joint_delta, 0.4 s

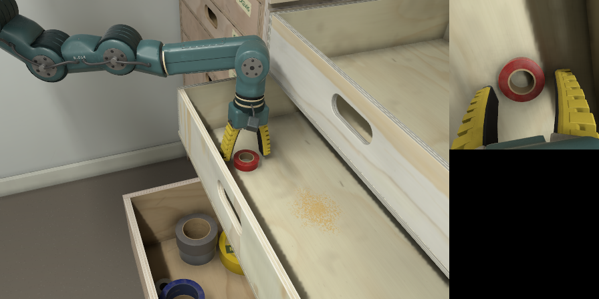R joints -66 53 33 14 -6 -100 67, 305 488 401, 9 -6 -99, -3 -100 6, 74. Torso joints 482. Base. Camera 1034 163 1066, -73 27 -63, 34 94 1

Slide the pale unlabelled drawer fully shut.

R500527517499499457495499 B500500500
